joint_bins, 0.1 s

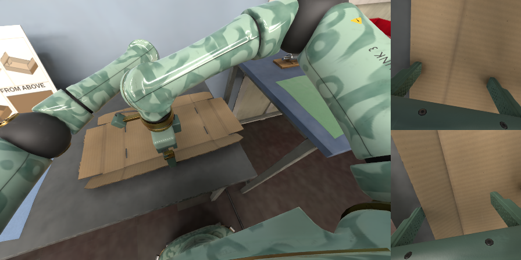R joints 124 12 -104 112 125 -88 30, 440 2 48, 2 1 -100, 100 4 2, 110. L joints 96 1 -73 60 112 -121 7, 631 2 15, 0 0 -100, -100 -2 0, 110. Torso joints 140. Base. Head -17 54. Camera 232 -22 399, 56 -17 -81, -29 -96 0

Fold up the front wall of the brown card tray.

129 128 128 127 129 127 127 255 128 128 128 128 128 128 128 255 128 128 128 128 128 128
